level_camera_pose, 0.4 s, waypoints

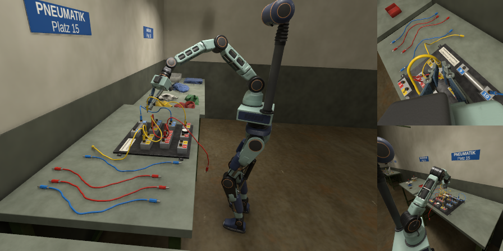R -206 346 1116, -37 75 -55, -84 -3 53, 12. Base. Camera 1445, 2 38 93, 100 -4 0
R449587529463575445416497553012 B500500500

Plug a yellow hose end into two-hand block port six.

R449586527463574444417501556000
